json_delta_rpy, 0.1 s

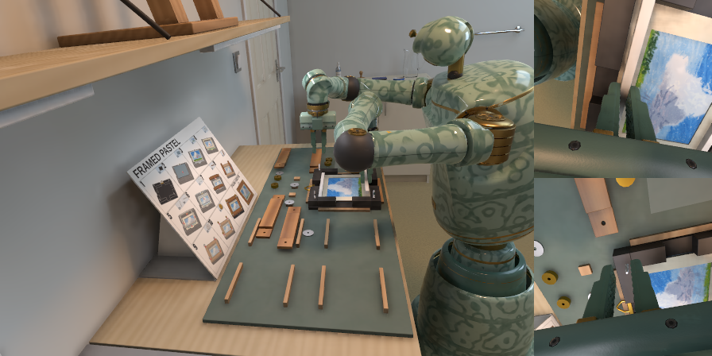R 517 -37 104, 1 1 -100, -100 -2 -1, 19. L 373 83 52, -1 6 -100, 100 0 -1, 9. Base. Camera 415 1149 531, 22 -89 -40, -98 -19 -10

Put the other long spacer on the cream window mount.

{"left": {"position": {"x": -0.1, "y": 0.1, "z": -1.9}, "rotation": {"roll": -1.0, "pitch": -0.1, "yaw": 0.0}, "grip": 0.05}}
